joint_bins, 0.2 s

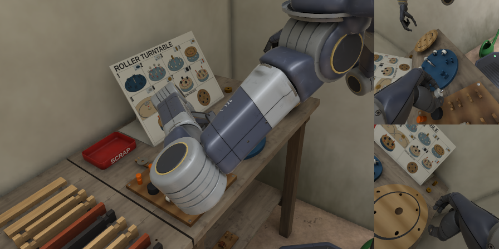R joints 66 27 -37 108 38 -95 -24, 441 -350 952, 0 0 -100, 98 22 0, 40, tips 15 20 124, 24 74 125, 6 74 125, -10 40 66, -21 39 60. L joints 69 61 -102 100 90 -61 -57, 390 165 866, 0 1 -100, -12 99 1, 10, tips 15 -29 124, 16 -64 125, 7 -43 68, -10 -41 60, -22 -40 55. Torso joints 614. Base. Camera -106 714 1413, 61 -59 -53, -74 -67 -9

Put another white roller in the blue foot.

128 128 128 129 128 127 128 106 128 128 128 128 128 128 128 128 128 128 128 128 128 128 128 94 127 136 118 108 147 178 0 128 128 128 128 128 128 128 128 128 128 128 128 128 128 128 128 128 128 128
